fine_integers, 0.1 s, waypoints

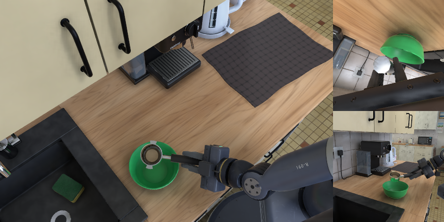R 123 420 116, 39 73 -56, -85 5 -53, 23. Camera -171 442 865, 51 6 -86, 8 -100 -2
12272,41951,11604,-16838,13709,2255,2261

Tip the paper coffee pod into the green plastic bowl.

13188,41877,11983,-17209,12143,938,40
